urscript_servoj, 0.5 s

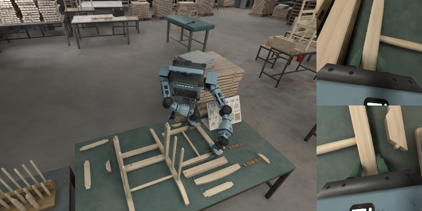R joints 102 -15 -105 78 56 -101 -29, 413 90 596, 27 -35 -90, -79 -61 0, 38. L joints 96 37 -74 42 -61 47 -71, 715 321 597, 42 -54 -73, -79 -61 0, 38. Torso joints 258. Base. Camera 1773 164 1917, -76 -22 -61, -28 96 1
servoj([1.7769, -0.2662, -1.8280, 1.3536, 0.9728, -1.7568, -0.5093]) # right
rq_move(167) # right
servoj([1.6776, 0.6392, -1.2993, 0.7374, -1.0675, 0.8258, -1.2394]) # left
rq_move(167) # left
set_torso([0.258])
set_base([0.000, 0.000, 0.0000])

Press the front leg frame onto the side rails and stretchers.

servoj([1.6559, -0.2483, -1.7067, 1.3422, 0.8205, -1.8476, -0.5945]) # right
rq_move(190) # right
servoj([1.6312, 0.6182, -1.1934, 0.7215, -1.1733, 0.8582, -1.2192]) # left
rq_move(190) # left
set_torso([0.285])
